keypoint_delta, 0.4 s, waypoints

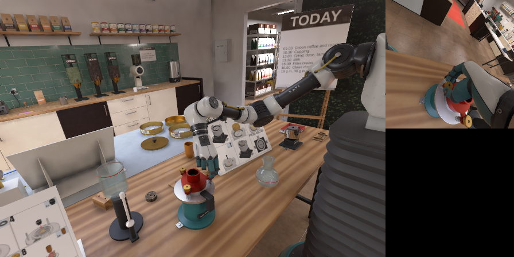R 36 396 552, 0 100 0, 24 0 -97, 18, tips 17 33 122, 23 64 123, 6 68 125, -10 42 58, -22 42 53. Base. Camera 1380, -3 37 93, 100 7 0

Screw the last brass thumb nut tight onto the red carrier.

R499502498498499504501499496t498497501i501505502m500494500r500499508l501497507 B500500500
